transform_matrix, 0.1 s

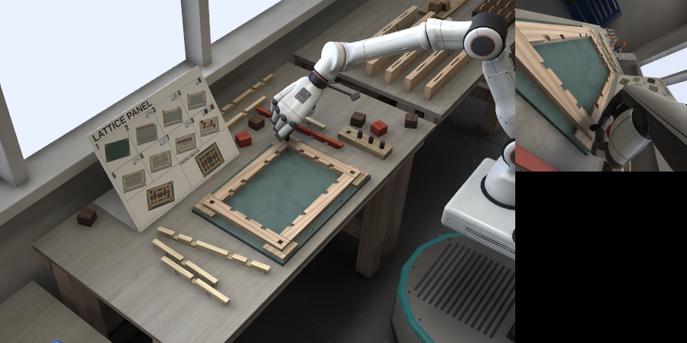R 679 307 37, 40 4 -92, -2 100 4, 0, tips 24 49 154, 26 78 157, 9 64 89, -14 60 80, -31 59 73. Base. Camera -255 1600 1318, 47 -58 -67, -78 -62 0
matrix: -0.916 -0.019 0.401 0.679 -0.002 0.999 0.044 0.307 -0.401 0.040 -0.915 0.037; gripper: 0.000; thumb: 0.024 0.049 0.154; index: 0.026 0.078 0.157; middle: 0.009 0.064 0.089; ring: -0.014 0.060 0.080; little: -0.031 0.059 0.073
base: 0.000 0.000 0.000

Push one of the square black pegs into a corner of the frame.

matrix: -0.913 -0.021 0.408 0.679 -0.003 0.999 0.043 0.306 -0.409 0.038 -0.912 0.036; thumb: 0.025 0.054 0.153; index: 0.027 0.072 0.154; ring: -0.014 0.061 0.080; little: -0.030 0.059 0.073
